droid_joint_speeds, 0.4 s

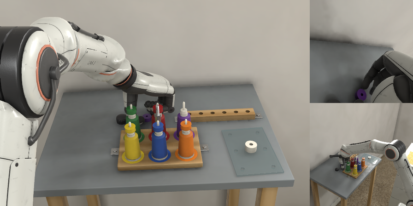R joints 5 32 88 -53 42 58, 768 -129 -2, 1 -2 -100, 72 -70 2, 13, tips 24 42 155, 24 91 156, 9 62 105, -14 57 94, -30 56 84. Torso joints 342. Camera -87 -207 627, 83 6 -55, 4 -100 -5

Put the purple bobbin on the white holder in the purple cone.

[0.00, 0.00, 0.00, 0.00, 0.00, 0.00, 0.94, 0.001, -0.003, 0.000, 0.002, -0.006, 0.000, 0.000, 0.000, 0.000, 0.000, 0.000, 0.000, 0.000, 0.000, 0.000, 0.000]
